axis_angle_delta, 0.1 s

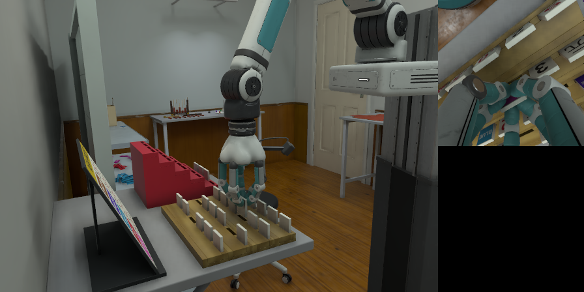R 506 277 47, 0 0 -100, 93 37 0, 11, tips 0 -13 145, 12 -6 145, 7 12 146, -7 12 146, -12 -6 145. Camera 596 968 324, -5 -98 -22, -100 6 -3

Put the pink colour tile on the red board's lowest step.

position: 0.1 -0.5 3.7; rotation: 0.57 0.82 0.00 0.7; gripper: 0.0; thumb: 0.0 0.0 0.0; index: -0.2 0.3 -0.1; middle: -0.1 -0.5 -0.2; ring: 0.1 -0.3 -0.1; little: 0.2 0.3 -0.1
